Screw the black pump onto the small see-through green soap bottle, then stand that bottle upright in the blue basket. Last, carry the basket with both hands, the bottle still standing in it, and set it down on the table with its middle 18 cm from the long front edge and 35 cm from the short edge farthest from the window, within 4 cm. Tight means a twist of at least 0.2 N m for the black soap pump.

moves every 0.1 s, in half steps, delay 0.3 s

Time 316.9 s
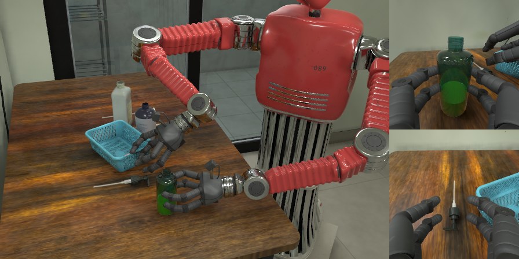C531 R465676497424560474467499594046t518469647i518531647m482531647r482469647e463615575 L487681468401513496496500600049t518533646i518468646m482468646r482533646e624651484

R501498502
hold
hold
R501496502
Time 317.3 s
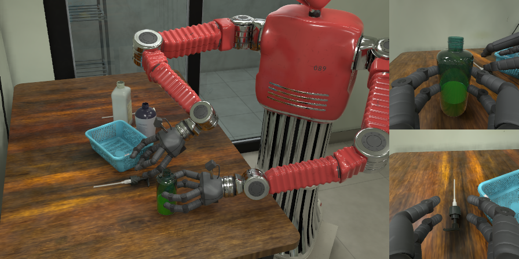C531 R465679496423557473467500595046t518469647i518531647m482531647r482469647e463617573 L487681468401513496496500600049t518533646i518468646m482468646r482533646e624651484

R499498503
R496504500500502500500
R490514498
R487522495
R482528495
R480528496
R485524496
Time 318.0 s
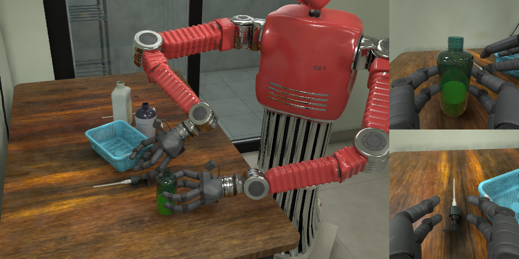C531 R464680496422558474468500595046t518469647i518531647m482531647r482469647e463618573 L487681468401513496496500600049t518533646i518468646m482468646r482533646e624651484

R488518497
R495510498
R498502501
hold
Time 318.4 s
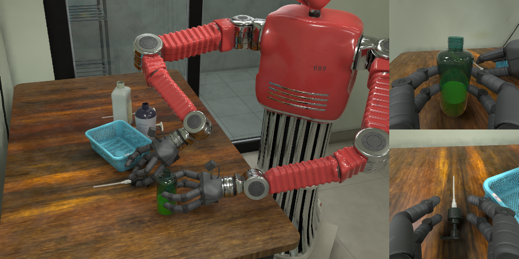C531 R460687495422558474468500595046t518469647i518531647m482531647r482469647e464620573 L487681468401513496496500600049t518533646i518468646m482468646r482533646e624651484

Rt500503500i500498500m500497500r500502500
Rt500506500i500494500m500494500r500506500
Rt500509500i500491500m500491500r500509500
Rt500510500i500489500m500489500r500511500
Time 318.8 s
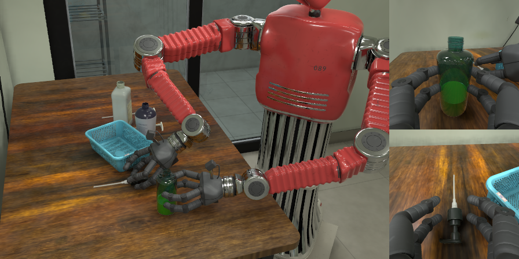C531 R459688495422558474468500595046t518469647i518531647m482531647r482469647e464621573 L487681468401513496496500600049t518533646i518468646m482468646r482533646e624651484

Rt500506500i500494500m500494500r500506500
Rt500505500i500494500m500494500r500506500
Rt500503499i500496499m500494498r500505498
Rt500507497i500490496m500487495r500512495
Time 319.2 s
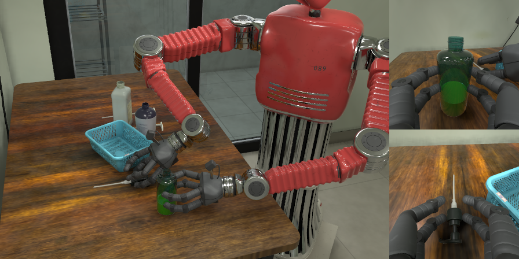C531 R459688495422558474468500595026t518480647i518521647m482521647r482479647e464621573 L487681468401512496496500600049t518533646i518468646m482468646r482533646e624651484

Rt500501500i500499500m500496499r500504499
Rm500496499r500505500
Rr500506500
Rm500494499r500507499
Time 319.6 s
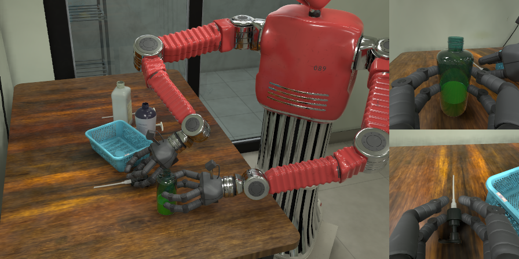C531 R459688495422558474468500595012t518486645i518513645m482519647r482480647e464621573 L487681468401512496496500600049t518533646i518468646m482468646r482533646e624651484

Rr500508498
R501496502m500493499r500508498
R501484502499502498500m500492498r500509498
R500470500498504496500m500491497r500509497
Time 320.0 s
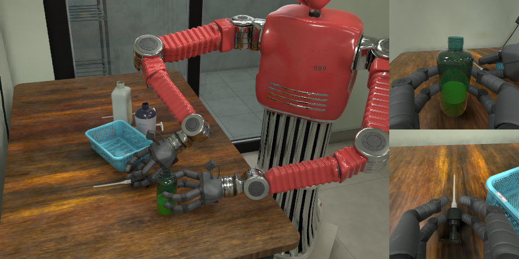C531 R459688495422558474468500595017t518484647i518516647m482520647r482480648e464621573 L487681468401512496496500600049t518533646i518468646m482468646r482533646e624651484

R502446499498506490500m500490497r500510497
R503428496497508484500e491460513
R506412493497512475500m500489497r500511497e491452513
R510408489496514469500m500489496r500511496e495456509
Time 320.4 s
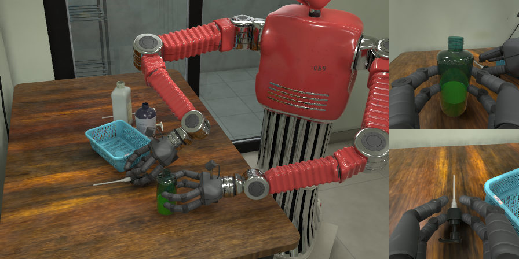C531 R459685494423559475470501595017t518484647i518516647m482520648r482480648e464620574 L487681468401512496496500600049t518533646i518468646m482468646r482533646e624651484

R514408482494518463500m500488496r500512496e499462503
R518416481492520460500m500487496e503466496
R520420477493520457500m500487495r500513495
R522418476493520457500m500486495
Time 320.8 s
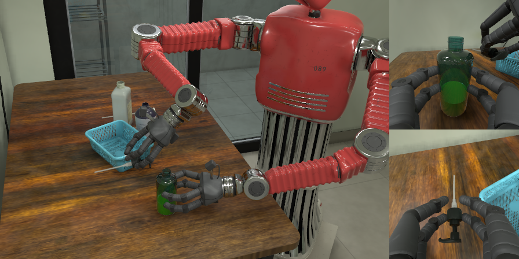C531 R461668493434572479479508597017t518484647i518516647m482520648r482480648e462612576 L487680468401513496496500600049t518533646i518468646m482468646r482533646e624651483

R522420476493520457500r500514495
R520420477493520457500m500485495
R518420478492520455500r500515495
R520422477492520455500m500484494r500516494
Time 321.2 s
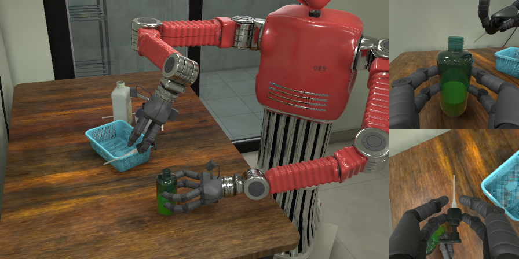C531 R466653488455588484497517599017t518484647i518516647m482520647r482480647e463605575 L487681468401512496496500600049t518533646i518468646m482468646r482533646e624651484

R520426477492520455500
R520438477493520457500m500483494r500517494
R519454480494520459500
R519468480493520457500m500482493r500518493
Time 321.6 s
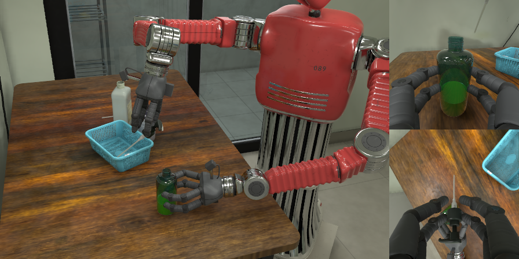C531 R470637483483597484517519597017t518484647i518516647m482520647r482481647e465601571 L487681468401513496496500600049t518533646i518468646m482468646r482533646e624651484

R519482480493520457500
R518490481493520457500m500481493
R519494480493520457500r500519493
R519496480493520457500m500480492r500519492
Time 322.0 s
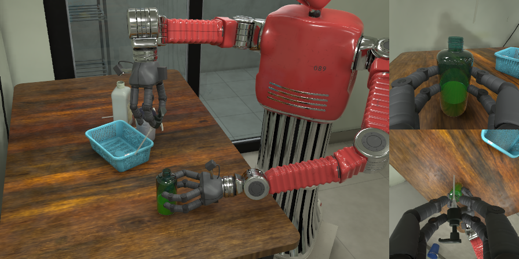C531 R475629478510597480536515592017t518484647i518516647m482519647r482481647e467599567 L487681468401513496496500600049t518533646i518468646m482468646r482533646e624651484

R518496481493518461500r500520492
R516496486495516469500m500479492
R513496490495512476500r500521492
R508496494497508484500m500478491r500521491
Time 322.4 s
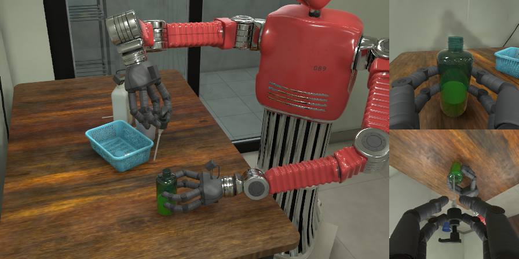C531 R480628473535590473552506585017t518484647i518516647m482519647r482481647e467604566 L487681468401513496496500600049t518533646i518468646m482468646r482533646e624651484

hold
Rm500477491r500522491
hold
Rm500476491r500523491
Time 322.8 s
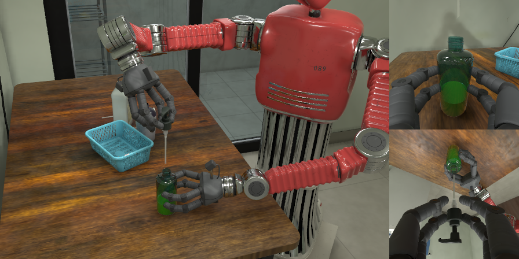C531 R482628471546582467559499581017t518484647i518516647m482519647r482481647e467607566 L487681468401513496496500600049t518533646i518468646m482468646r482533646e624651484

R501498502m500476490r500523490
R501502502m500475490
R503508501r500524490
R503514501m500474489
R502522499r500525490
R500528500m500473489
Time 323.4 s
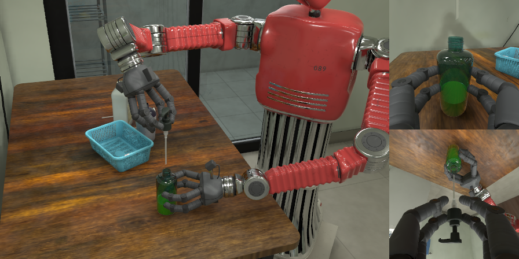C531 R482629471546582467559499581017t518484647i518516647m482519647r482481647e467608567 L487681468401512496496500600049t518533646i518468646m482468646r482533646e624651484

R501534502m500473488r500525489
R501542502r500526489
R501550502m500472488
R502562504r500527488
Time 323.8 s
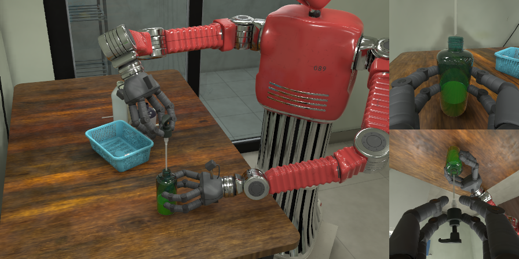C531 R482634470546582467559499581017t518484647i518516647m482519647r482481647e466610567 L487681468401513496496500600049t518533646i518468646m482468646r482533646e624651484

R500566504m500472487
R500564504m500471487r500528488
R502562504
R502552504r500529487
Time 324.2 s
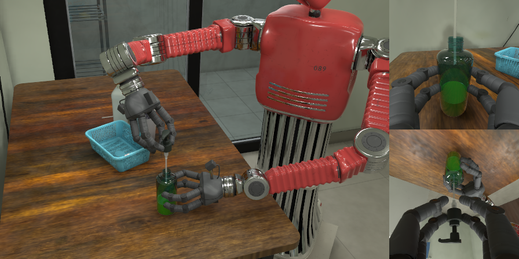C531 R482646471546582467559499581017t518484647i518516647m482519647r482481647e465616569 L487681468401513496496500600049t518533646i518468646m482468646r482533646e624651484

R502542504m500470486
R501530502
R501522502r500530487
R501516502m500469486r500530486
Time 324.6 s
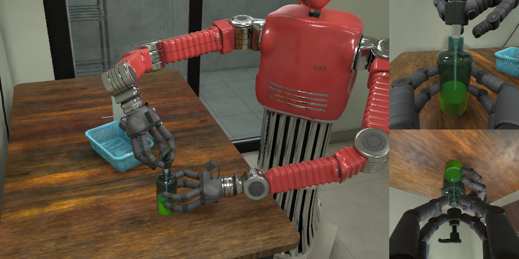C531 R482658471546582467559499581017t518484647i518516647m482519647r482481647e465622571 L487681468401513496496500600049t518533646i518468646m482468646r482533646e624651484

R501510502t500498500i500502500m500471486r500529487
Rt500495500i500505500m500474487r500525488
Rt500491500i500508500m500478488r500521489
Rt500491500i500509500m500481489r500518489
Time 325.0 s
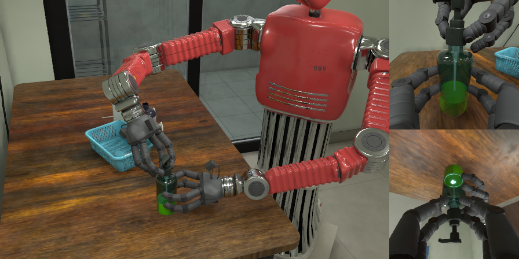C531 R482663471546582467559499581017t518484647i518516647m482519647r482481647e465624572 L487681468401513496496500600049t518533646i518468646m482468646r482533646e624651484

Rm500483490r500517490
Rt500498500m500485491r500516491
Rm500486493r500515493
Rm500487494r500514494
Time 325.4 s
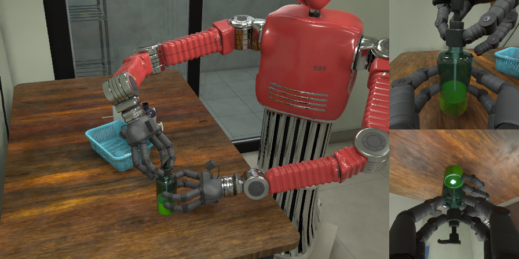C531 R482664471546582467559499581035t518474647i518525647m482519645r482480645e465625572 L487680468401513496496500600049t518533646i518468646m482468646r482533646e624651484

Rm500488496r500512496
Rm500490497r500511496
Rm500491497r500510497
Rm500492498r500508498
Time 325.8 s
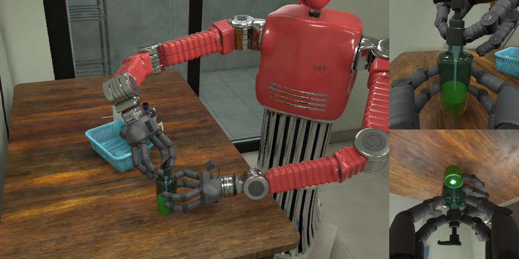C531 R482664471546582467559499581038t518473647i518527647m482519643r482480644e465625572 L487680468401513496496500600049t518533646i518468646m482468646r482533646e624651484

Rm500493499r500507499
Rt500501500i500499500m500494499
R502494499502500504500m500495499r500506499
R504492498506500508500m500496499r500505499
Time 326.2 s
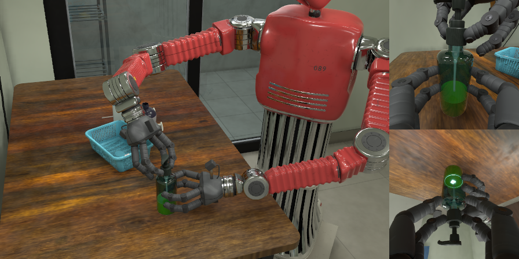C531 R482664471546582467559499581038t518473647i518527647m482520644r482480644e465625572 L487680468401513496496500600049t518533646i518468646m482468646r482533646e624651484

R507492497512500516500m500497500r500504500
R509492496517500523500m500498500r500503500e513464467
R513492494520500528500m500498500r500502500
R512490492522500532500m500499500r500501500
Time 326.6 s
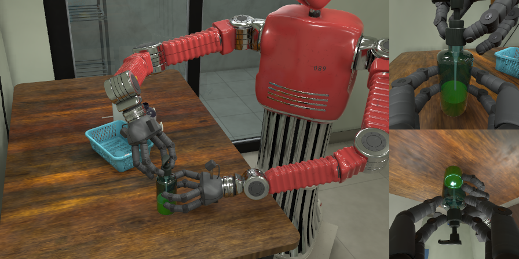C531 R483663471543585470559499581037t518474647i518526647m482520645r482480645e465624570 L487681468401513496496500600049t518533646i518468646m482468646r482533646e624651484

R512494492522500532500m500500501r500499500
R512496492523500531500m500501501r500498500 Li500526492
R513498494522500529500m500502501r500496501
R511496495520500528500m500504500r500496501
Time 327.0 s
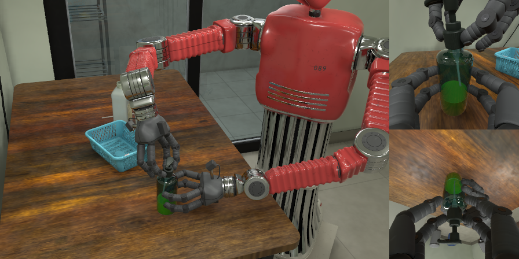C531 R484663470525595482559500581036t518474647i518526647m482521646r482480646e469617563 L487680468401512496496500600049t518532646i518468646m482468646r482533646e624651484

R509498496515500522500m500504500r500496501
R505498497509494515500
R503498501504456509500
R501496502501416502500
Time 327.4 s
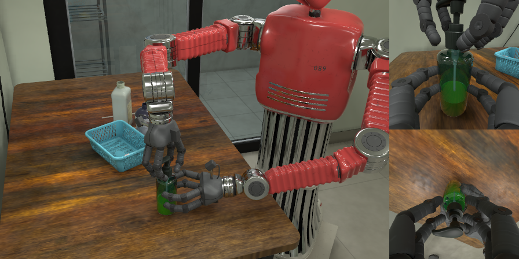C531 R485663469505600497559500581036t518474647i518526647m482524646r482476647e476611553 L487681468401512496496500600049t518532646i518468646m482468646r482533646e624651484

R501496502500392500500
R501496502500390500500
R503496501500390500500
R503496501500388500500
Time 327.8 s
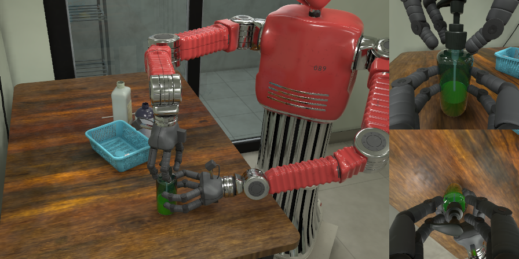C531 R486663468501600500525500597036t518474647i518526647m482526646r482474647e479610550 L487681468401513496496500600049t518532646i518468646m482468646r482533646e624651484

R501498502500390500500
R501498502500390500500
R501496502500388500500
R501496502500390500500
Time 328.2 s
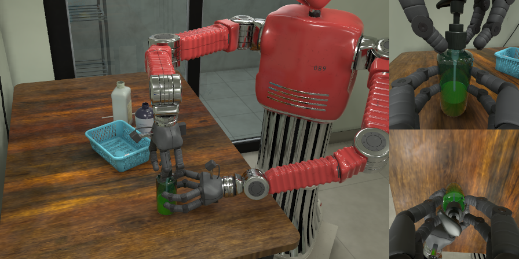C531 R486663468500600501450500586036t518474647i518526647m482526646r482474647e479610550 L487681468401513496496500600049t518532646i518468646m482468646r482533646e624651484

R501496502500388500500
R501498502500388500500
R501496502500390500500
R501496502500388500500
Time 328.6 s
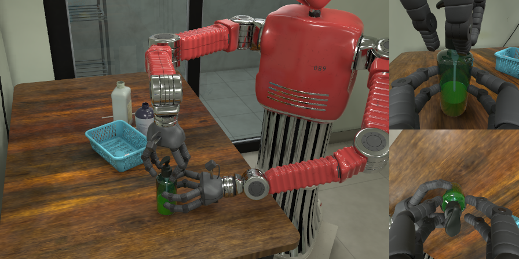C531 R486663468500600501403500525036t518474647i518526647m482526646r482474647e479610550 L487681468401513496496500600049t518532646i518468646m482468646r482533646e624651484

R501496502500390500500
R501498502500390500500
R501496502500390500500
R501496502500396500500
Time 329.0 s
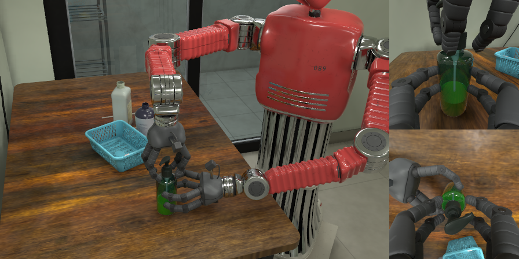C531 R486663468500600501414500450036t518474647i518526647m482526646r482474647e479610550 L487681468401513496496500600049t518532646i518468646m482468646r482533646e624651484

R501496502500430500500
hold
hold
hold
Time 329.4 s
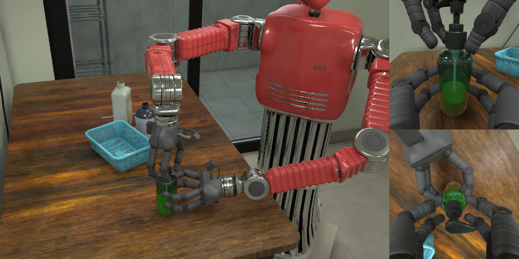C531 R486663468499600500469500405036t518474647i518526647m482526646r482474647e479610550 L487681468401513496496500600049t518532646i518468646m482468646r482533646e624651484

Rt500504500i500496500m500497500r500504500 Lt500476493i500536486m500535488r500464487
Rt500506500i500495500m500495500r500506500 Lt500474492i500538484m500537486r500462485
Ri500495500 Li500539484m500538486r500461485
Rt500506500i500495500m500495500r500506500
Rt500505500i500495500m500495500r500506500 Lt500474492m500537486
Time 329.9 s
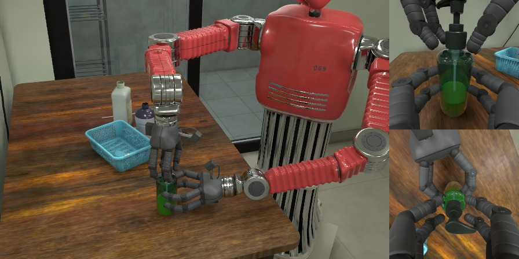C531 R486663468499600500475500403033t518476647i518524647m482525646r482476647e479610550 L487681468401513496496500600048t518532646i518468646m482468646r482532646e624651484

Rt500505500i500495500m500495500r500506500
Rt500505500i500495500m500495500r500506500
Rt500505500i500495500m500495500r500506500
Rt500505500i500495500m500495500
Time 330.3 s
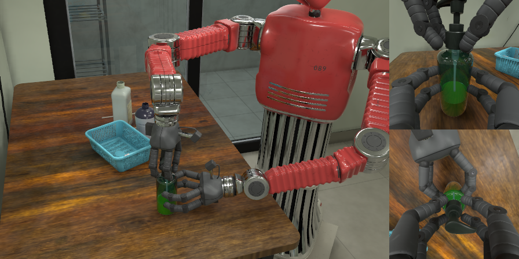C531 R486663468499600500474500403019t518483647i518518647m482519647r482483647e479610550 L487681468401513496496500600047t518532646i518469646m482469646r482532646e624651484

Rt500500499i500495500m500495500
Rt500504498i500495498m500496498r500506498
Rt500509496i500489495m500491496r500511495
R501496502500522500500t500508497i500492496m500494497r500508496
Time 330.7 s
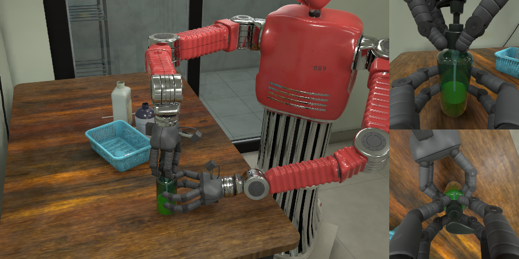C531 R486663468499600500474500403010t518488647i518513647m482513647r482489647e479610550 L487681468401513496496500600047t518532646i518469646m482469646r482532646e624651484

R501496502500564500500m500495498
R501496502498598501500t500508497i500490496m500494497r500508496
R501496502498610501500i500489496m500492497r500509496
R501496502497612499500
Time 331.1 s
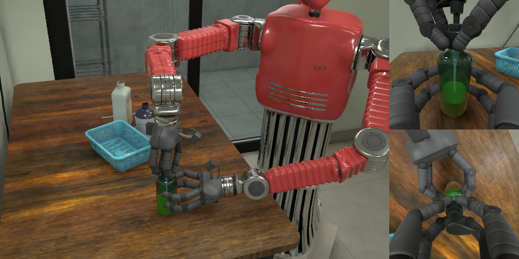C531 R486663468499600500465500406005t519490646i518511646m482508644r482494645e479610550 L487680468401513496496500600047t518532646i518469646m482469646r482532646e624651484

R501496502497612499500m500493497
R501496502498612501500i500492496m500494498r500507497
R500496500500612500500t500506498i500493497m500495499r500506498
R500496500500612500500
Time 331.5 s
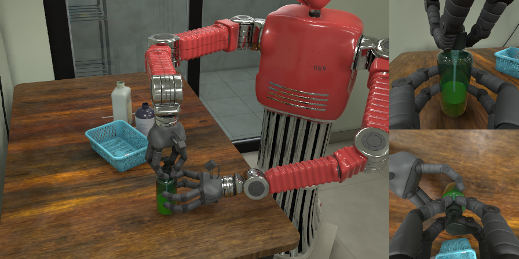C531 R486663468500600500410500457002t519491646i518509645m482507644r482495645e479610550 L487680468401513497496500600047t518532646i518469646m482469646r482532646e624651484

R501496502498612501500t499505498i500494497m500496498r500505498
R501496502498610501500i500494498m500496498
R501496502498614501500m500497499r500504498e499494503
R500496500498612501500t500503499i500496499m500499500r500502499
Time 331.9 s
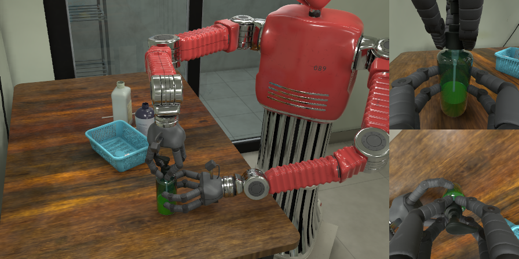C531 R486663468499600500406499533002t519491646i518509646m482507645r482494645e479610550 L487680468401513496496500600047t518532646i518468646m482469646r482532646e624651483

R498496501498612501500
R499498503497610499500t500504499r500503499
R499498503499612498500t500503499i500496499r500502500
R501498502500612500500i500497499m500499500r500501500 L503496501499500503500
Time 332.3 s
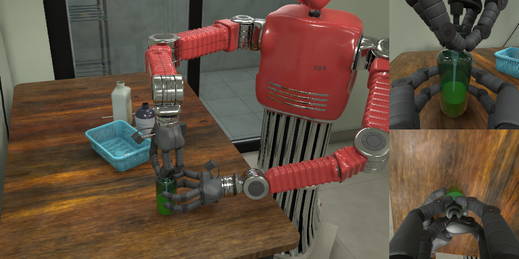C531 R486663468499600500457500590004t519491646i518510646m482508645r482494645e479610550 L487680468401513497496500600047t518532646i518468646m482469646r482532646e624651483

R501498502500614500500t500502499i500498499m500501500
R501498502498612501500i500499499r500499500
R499498503498612501500t499501499m500501500
R499496503500612500500 L503496501500500500500
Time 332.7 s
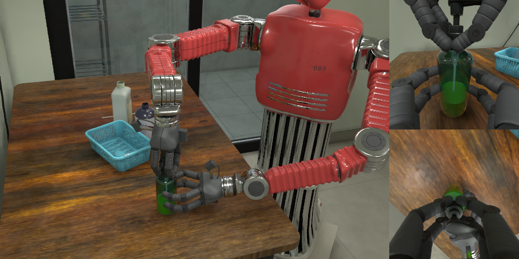C531 R486663468499600500534500594004t519491647i518510647m482509645r482494646e479610550 L487681468401512497497500600047t518532646i518469646m482469646r482532646e624651484

R501496502500612500500
R501498502500612500500t500504499i500495499m500497500r500502500
R501498502498610501500t500505499i500493498m500495499r500504499
R501496502498610501500t500505498i500493497m500495498
